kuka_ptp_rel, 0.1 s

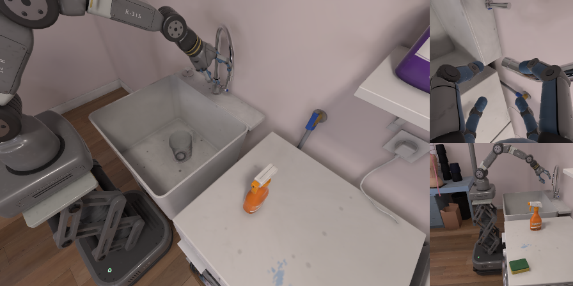R joints 15 37 81 0 23 45, 594 -154 569, 62 -17 -77, 35 -82 46, 66, tips 0 -40 123, 40 0 123, 0 40 123, -40 0 123. Torso joints 318. Camera 141 -583 968, 44 42 -79, 71 -70 3

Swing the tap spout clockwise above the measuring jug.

PTP_REL {A1 0.08, A2 2.83, A3 -3.39, A4 0.63, A5 -0.29, A6 -0.44}
GRIP(65.9)
